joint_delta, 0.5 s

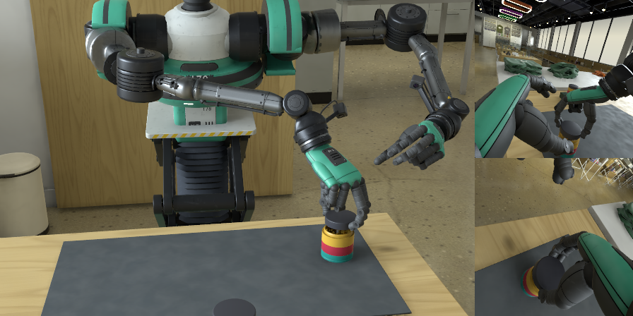R joints 96 -14 -95 56 -115 55 -137, 549 251 82, 0 1 -100, 81 59 0, 53, tips 15 11 124, 23 79 125, 6 79 125, -10 43 56, -22 42 51. L joints 53 97 -68 100 21 42 110, 493 349 172, 23 -85 -47, -90 0 -43, 85, tips 15 3 124, 24 -97 126, 6 -97 126, -10 -40 66, -21 -39 60. Torso joints 202. Camera 1527 -17 590, -93 7 -36, 8 100 -1

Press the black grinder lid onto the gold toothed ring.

R460507523499455502491485t501523497i499490499m500487497r500500500l500500500 Lt500500500i500500500m500500500r500500499l500500500
